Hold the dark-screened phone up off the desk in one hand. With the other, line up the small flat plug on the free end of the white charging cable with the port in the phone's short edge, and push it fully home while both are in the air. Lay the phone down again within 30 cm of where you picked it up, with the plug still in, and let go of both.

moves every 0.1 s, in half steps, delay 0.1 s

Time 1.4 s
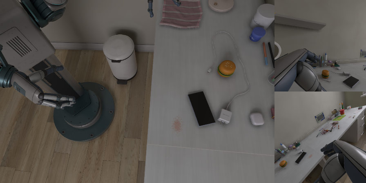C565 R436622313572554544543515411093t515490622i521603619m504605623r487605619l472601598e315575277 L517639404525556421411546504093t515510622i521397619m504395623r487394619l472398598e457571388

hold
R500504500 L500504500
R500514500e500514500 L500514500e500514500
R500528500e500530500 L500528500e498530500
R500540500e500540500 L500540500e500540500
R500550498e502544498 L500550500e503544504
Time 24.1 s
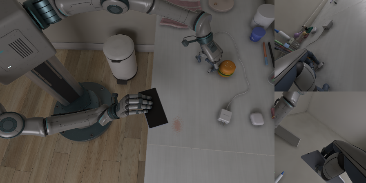C565 R498663314600501501501400499003t515540621i524557620m503559625r487560620l473559608e373656292 L566691364499600500432500574037t515491615i515414615m506464587r491469578l481467571e475606384

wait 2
L500502500t500497495i500504494
L500506500t502488490i502512490
L500508500
L500508500t501490494i501510495
L500506500t501491497i501507498
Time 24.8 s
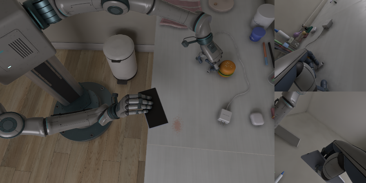C565 R498663314600501501501400499003t515540621i524557620m503559625r487560620l473559608e373656292 L566692364499600500432500574022t517481607i517424607m506464587r491469578l481467571e475607384

L498506502t500496499i500506499
L498506502t501497499i500500499
L500506502t500498500
Li500498500
L500506500t500501500i500500501
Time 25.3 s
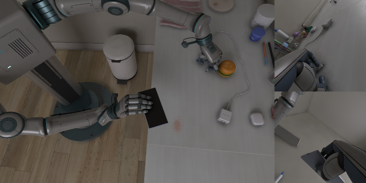C565 R498663314600501501501400499003t515540621i524557620m503559625r487560620l473559608e373656292 L566693364500600500432500574012t517474604i517429604m506464587r491469578l481467571e475608384

Lt500498498i500506499m500500498r500500498l501500499
Lt501490496i502513496m500502496r500501496l501501496
Lt502483493i504518492m500502496l502501496
Lt502484493i503516492m500502496r500501496l502501496
Lt500507503i498492504m500499503r500499502l500499502
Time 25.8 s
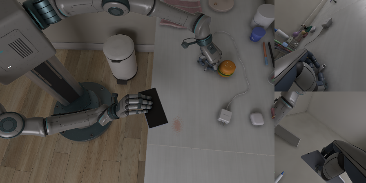C565 R498663314600501501501400499003t515540621i524557620m503559625r487560620l473559608e373656292 L566694364499600500432500574000t518461599i521444599m506466583r492469575l482468567e475608384

Lt499513505m500498504l500500504
Lt499512506m500499503
L500502500t499505502m500499502l500499502
L500504498i500499501l500499501
L500504500l500499501
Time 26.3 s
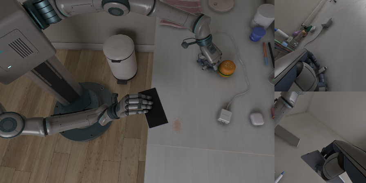C565 R498663314600501501501400499003t515540621i524557620m503559625r487560620l473559608e373656292 L566694364500600500432500574007t518471604i518433604m506464586r492468578l482468570e475609384

hold
hold
Lt500495500i500504500
L500504500
Li500504500
Li500504500
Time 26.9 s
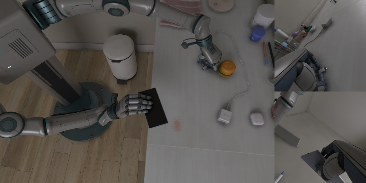C565 R498663314600501501501400499003t515540621i524557620m503559625r487560620l473559608e373656292 L566694364500600500432500574001t517467604i518437604m506464587r492468578l482468570e475609384

Lt500499500i500504500
Lt500498500i500504500
Lt500497500i501504499
Lt500496500i500502500
Lt500500499m500500499
Lt501498498i501503498m500501496r500501496l501501497
Lm500502496l501501496
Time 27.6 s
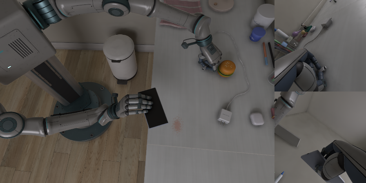C565 R498663314600501501501400499003t515540621i524557620m503559625r487560620l473559608e373656292 L566694364500600500432500574000t517464604i519442604m506464587r492468578l482468570e475609384

Lt501496498i501504498m500502496r500501496l502501496
L500500500t500497499m500502496r500501496l501501496
Lm500502496r500501496l501501496
Lm500501496r500501496l501501496
L500500500m500501496r500501496l501500497
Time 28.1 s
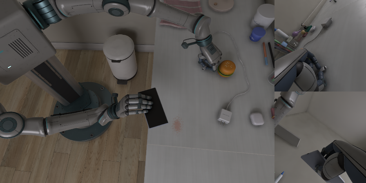C565 R498663314600501501501400499003t515540621i524557620m503559625r487560620l473559608e373656292 L566694364499600500432500574000t518464604i519442603m506467580r492470572l483470563e475609384

L500494500m500501496r500501496
L500488500
L500486500t500496498i500504499m500500497r500501496l500499498
L500484500
L500482500
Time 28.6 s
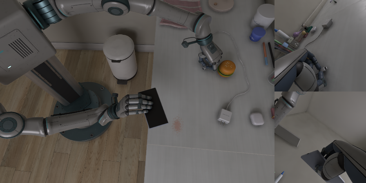C565 R498663314600501501501400499003t515540621i524557620m503559625r487560620l473559608e373656292 L566692364500600500432500574000t518463604i519443603m506468575r492471568l483469559e475607384

L500482500i501504498m500499498r500500498
L500488500
hold
hold
L486498502500504496500e495474509
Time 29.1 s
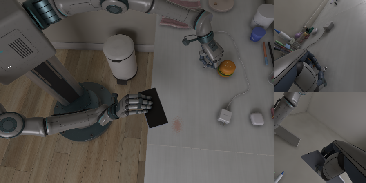C565 R498663314600501501501400499003t515540621i524557620m503559625r487560620l473559608e373656292 L566689364499600500432500574000t518463604i519443604m506467572r492471566l483469558e474605384

L469494504503508490500e488446517
L449486506504514486500
L431484505506518483500
L420486508507522479500
L416490508507524479500
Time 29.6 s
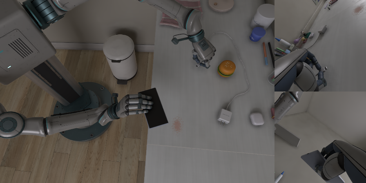C565 R498663314600501501501400499003t515540621i524557620m503559625r487560620l473559608e373656292 L554686365512599503441505581000t518463604i519443604m506467572r492471566l483469558e468586394

L412494507507524479500e465456617
L416496508507524479500e466480627
L429498505506522483500e470500609
L445500501506516487500e478500562
L452502500503514490500e482486518
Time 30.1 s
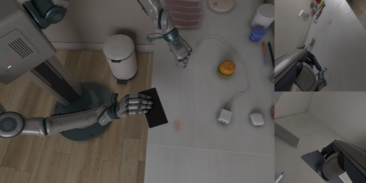C565 R498663314600501501501400499003t515540621i524557620m503559625r487560620l473559608e373656292 L534684367533594504461510591000t518463604i519443604m506467572r492471566l483469558e459581423

R500500498 L449504504505516489500e480468483
L436506508506520483500e478452449
L422508510507522477500e477448425
L418510510507522475500e482458421
L420514510507524475500e489474426
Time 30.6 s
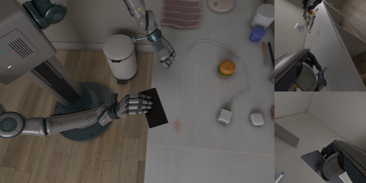C565 R498663314600501501501400499003t515540621i524557620m503559625r487560620l473559608e373656292 L520685368546589502476510597000t518463604i519443604m506467572r492471566l483469558e454572413

L422520510507524477500e499490431
L431524507507522477500e509508441
L451530504505516472500e528526457
L476530501502508472500e538538485
L490526501501502478500e536538504
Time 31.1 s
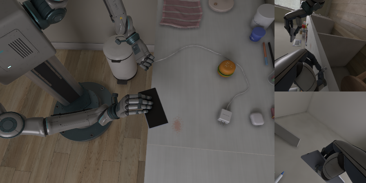C565 R498663314600501501501400499003t515540621i524557620m503559625r487560620l473559608e373656292 L502691370565576497497507600000t518463604i519443604m506467572r492471566l483469558e456571397

L498520502500500484500
L500516500501500488500
L500512498501502490500
L500512500499502490500
L500510500499500492500
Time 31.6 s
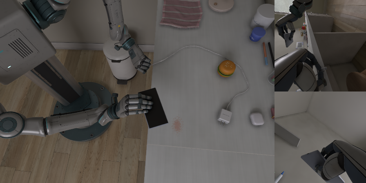C565 R498663313600501501501400499003t515540621i524557620m503559625r487560620l473559608e373656292 L501696370577564497499506600000t518463604i519443604m506467572r492471566l483469558e464580399

hold
L498500500500500498500
hold
hold
Lt500497498i500502499
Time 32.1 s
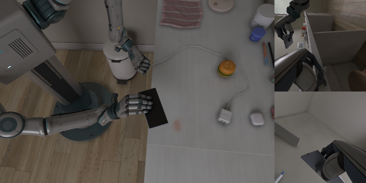C565 R498663314600501501501400499003t515540621i524557620m503559625r487560620l473559608e373656292 L501697370579562497499506600000t518463604i519443604m506467572r492471566l483469558e465581400

Lt500499500i500501500
Lt500502500i500499500r500500499
Lt500504500i500496500r500500499
Lt500507500i499492501m500500502r500500501l500500501
Lt500509501i498489502m500499503r500500503l500500506
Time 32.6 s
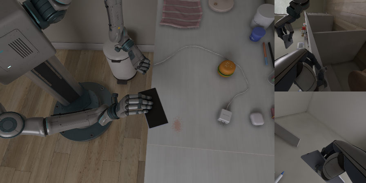C565 R498663314600501501501400499003t515540621i524557620m503559625r487560620l473559608e373656292 L501697370579562497499506600000t518466604i519441604m506467572r492471566l483469558e465581400

Lt500506501m500498510l499499506
Lt500503499i499496500m500500508r499498506l500499508
Lt500501499m500499505r499498506l500499505
Lm500499503r499498506
Lm500499503l500499502
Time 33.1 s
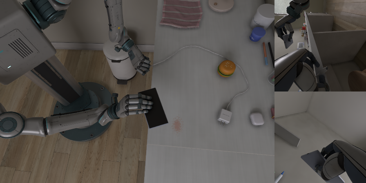C565 R498663314600501501501400499003t515540621i524557620m503559625r487560620l473559608e373656292 L501697370579562497499506600010t518473604i518432605m507466582r491469575l482468567e465581400

L500500500m500499504r500499503l500499502
Lm500499503
Lm500499503l500500503
hold
L498498500
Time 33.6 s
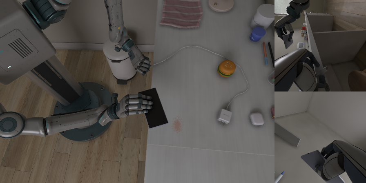C565 R498663314600501501501400499003t515540621i524557620m503559625r487560620l473559608e373656292 L501697370579562497499506600010t518473604i518432605m507464586r491468578l482467570e465581400

L494494501498500504500
L488488502495502509500
L481482504492504513500
L479480505492504515500
L481484506492502513500
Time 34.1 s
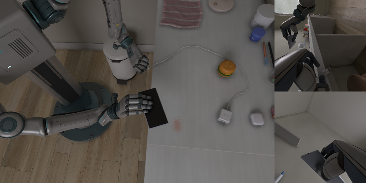C565 R498663314600501501501400499003t515540621i524557620m503559625r487560620l473559608e373656292 L497694371574567493500511599010t518473604i518432605m507464587r491468578l482468570e462578400

L488488502495502509500
hold
L500500500500500502500
hold
hold
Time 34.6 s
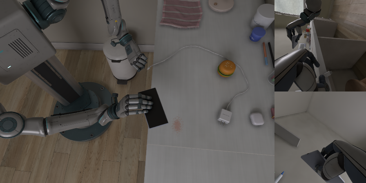C565 R498663314600501501501400499003t515540621i524557620m503559625r487560620l473559608e373656292 L495692371569571490500514599010t518473604i518432605m507464587r491468578l482468570e460575399

Li500500501
Lt500504505i498494507
Lt502515514i497482514
Lt501525517i498471513
Lt498529512i500475507
Lt496523505i501482499
Lt497513501
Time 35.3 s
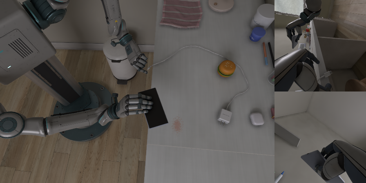C565 R498663314600501501501400499003t515540621i524557620m503559625r487560620l473559608e373656292 L495692371569571490500514599053t518500622i515402620m507464587r491468578l482468570e460575399

Lt498506500
hold
Lt500491500i500507502
L500500500500502500500t500488500i500511503
Lt500489500
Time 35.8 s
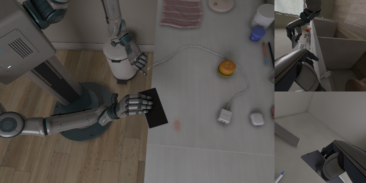C565 R498663314600501501501400499003t515540621i524557620m503559625r487560620l473559608e373656292 L495692371569571490500514599062t515508622i515398619m507464587r491468578l482468570e460575399

L502502502498504502500t500489500i500506502
L502502502498504502500t500489500i500506501
L502502500498506500500t500490500i500507501
L502502500498506500500t500493500i500509501
L504504502498506502500t500495500i500513501
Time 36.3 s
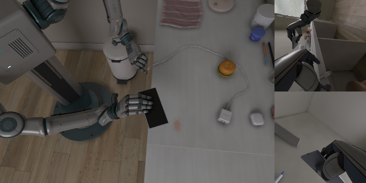C565 R498663314600501501501400499003t515540621i524557620m503559625r487560620l473559608e373656292 L496693371569571486504515599037t515489622i516411622m507464587r491468578l482468570e460576400

L504504502498508502500t500496500i500517501
L504504500496510501500t500496500i500515500
L504504500496510501500t500496500i500508500
L506504501496510501500t500494500i500506500
L506504501496510503500t500493500
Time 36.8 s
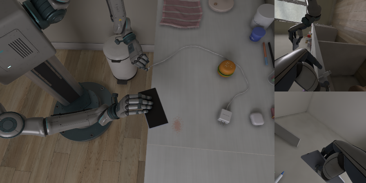C565 R498663314600501501501400499003t515540621i524557620m503559625r487560620l473559608e373656292 L497694371566572478513518598019t515482622i516431623m507464587r491468578l482468570e462578403

L504504502496510501500t500492500
L504506502498510502500t500495499i500506499r500500499
L504504502498510502500t500498500i499500500
L504504500498508502500t500494498i500505499
L504504500498506502500t501485495i502514496m500501497r500501496l501501497
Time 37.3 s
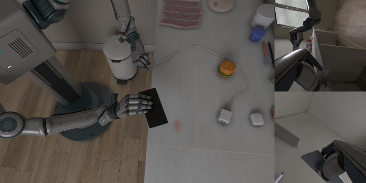C565 R498663314600501501501400499003t515540621i524557620m503559625r487560620l473559608e373656292 L498695371563572470521521596009t515474622i516437622m507464587r491468578l482468570e464580404

L502502500498506502500t500499500i500499500m500499500r500501500l501500500
L502502502498506502500t500494499i500504499m500500498r500501498l501500499
L502502502498504500500t501491497i501508498m500501496r500501496l501500497e502506512
L502502500498504500500t502484494i503517495r500501496l501501496
Lt499506502i498491502m500499502r500499502l500499503
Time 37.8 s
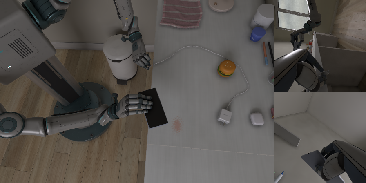C565 R498663314600501501501400499003t515540621i524557620m503559625r487560620l473559608e373656292 L498696371560572466525523594000t516464620i517444621m507464584r492469576l482468568e465582406

Lt499504502i499493502m500499503r500499502l500500503
Lt499508503i498488502m500499504r500499503
Lt499506502i499493501l500499502
Ll500499502
hold
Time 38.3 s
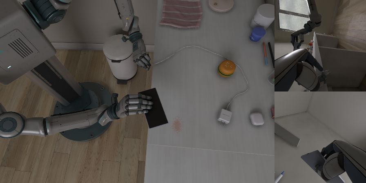C565 R498663314600501501501400499003t515540621i524557620m503559625r487560620l473559608e373656292 L499696371560572465526524593002t515467621i516437622m507464586r492469578l482468569e465582406

hold
hold
L502504500500498496500
L502508502501494492500
hold
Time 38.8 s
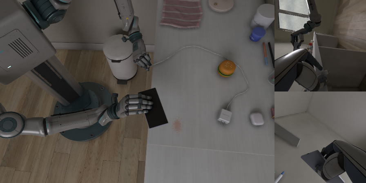C565 R498663314600501501501400499003t515540621i524557620m503559625r487560620l473559608e373656292 L499696371561572465526523594006t515470622i515435623m507464586r492469578l482468570e465583406

hold
hold
L500500498500498496500t501494500i501505499
L498500498501494494500
L498500500502492496500t500494500i500503500
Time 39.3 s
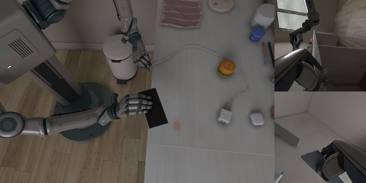C565 R498663314600501501501400499003t515540621i524557620m503559625r487560620l473559608e373656292 L499697372565569468524522595002t515468622i516437622m507464586r492469578l482468570e465583408

L498498500502494496500t500495500i500498501
Lt500496500
L500500498t500495500i501503500
Lt500495499
Lt500498499i500501500
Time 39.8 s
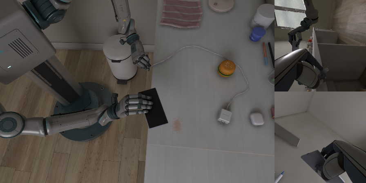C565 R498663314600501501501400499003t515540621i524557620m503559625r487560620l473559608e373656292 L499697371567568471521520596000t515462623i516437622m507464586r492469578l482468570e465583408

Lt501491496i501507499m500500499r500500498l501500499
Lt502483492i502515496m500502496r500501496l501501496
Lt502478490i503521493m500502496
Lt502479490m500502496r500501496l502501496
Li503521493m500502496r500501496l502500496
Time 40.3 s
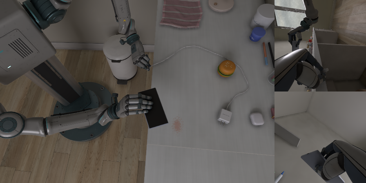C565 R498663314600501501501400499003t515540621i524557620m503559625r487560620l473559608e373656292 L499697371567568471521520596000t516460622i517439622m507465585r492469575l482468567e465583408

Lm500502496r500501496l501500496
L500498500500498500500m500502496r500501496l501501496
L500490500498494502500m500501496r500501496l500501496
L500480500496492503500m500501496r500501496l500500496
L500466500493486505500m500501496r500501496
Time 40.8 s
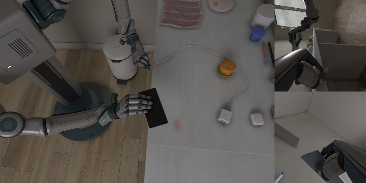C565 R498663314600501501501400499003t515540621i524557620m503559625r487560620l473559608e373656292 L499696371567568472519521596000t515460621i517439622m506466581r492471570l484469561e465582408

L500456498491478509500m500501496r500501496l500500498e475464473
L505452491489474511500t503480491m501501496r500500496e472462454
L510456483486472512500m501501496l501500499e471466458
L513468479486468514500m500501496r500500497e475472475
L515476480484468514500m500501496r500500497e480480479
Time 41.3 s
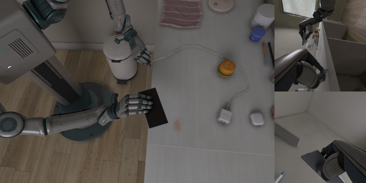C565 R498663314600501501501400499003t515540621i524557620m503559625r487560620l473559608e373656292 L500686370566572478498531595000t515460622i517439622m507467576r492472565l483469557e458573400

L517480478484468512500m500501496e483484460
L517480474486468512500e480486451
L518482472486470514500e478484465
L518484472486470514500e480484481
L519482474486468512500e479484489
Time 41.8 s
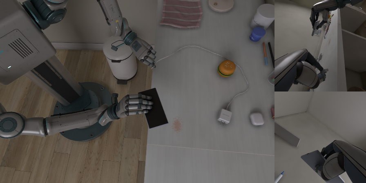C565 R498663313600501501501400499003t515540621i524557620m503559625r487560620l473559608e373656292 L505680363560579488463541583000t515460622i517439622m507468571r493472564l483469556e452568390

L519482474486468512500
L517482474486468514500
L515482474486468514500
L509482475486468512500
L505482476486468512500
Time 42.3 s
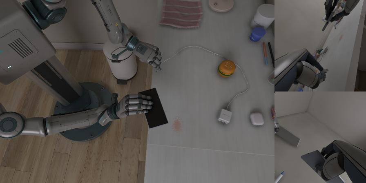C565 R498663313600501501501400499003t515540621i524557620m503559625r487560620l473559608e373656292 L509676356553585493437544564000t515460622i517439622m507468571r493472564l483469556e447564388

L499482478486468514500
L495480477484468514500
L487480478484468514500t505480491m500500499
L480480479486468514500
L478480481486468514500e461484489
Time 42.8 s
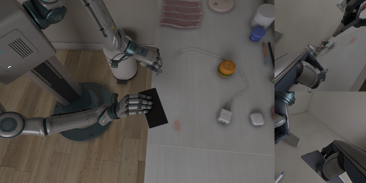C565 R498663314600501501501400499003t515540621i524557620m503559625r487560620l473559608e373656292 L508671350543590495417542536000t515460622i517439622m507468571r493472564l483469556e439560384

L476482483486468512500e463486491
L476480483486468514500
L476480483486468514500
L476480483486468514500
L476482483486468514500
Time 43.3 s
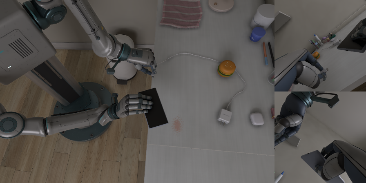C565 R498663314600501501501400499003t515540621i524557620m503559625r487560620l473559608e373656292 L501666345532594493406533505000t517460622i517439622m507468570r493472564l483469556e428556381

L478484483486468514500
L478484481486468514500e491494509
L478486481486470514500t502480491
L482488480486470514500
L489492472488472513500e525504513
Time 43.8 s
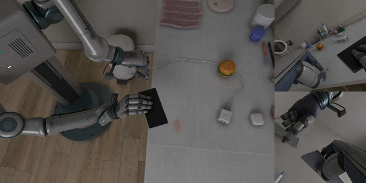C565 R498663314600501501501400499003t515540621i524557620m503559625r487560620l473559608e373656292 L494661339521597488406517470000t516460622i517439622m507468570r493472564l483469556e424554382

L492494465489476511500e530508506
L496498471491482509500
L499500480495488505500
L499500490
L500500498500500502500
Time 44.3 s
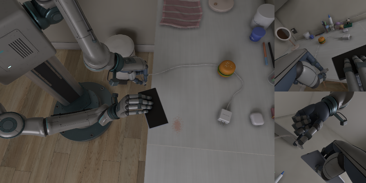C565 R498663314600501501501400499003t515540621i524557620m503559625r487560620l473559608e373656292 L492660332516597483412507453000t516460622i517439622m507468570r493472564l483469556e428556382

hold
hold
L501498494498496502500
L501498488496494503500
L504500486493494505500
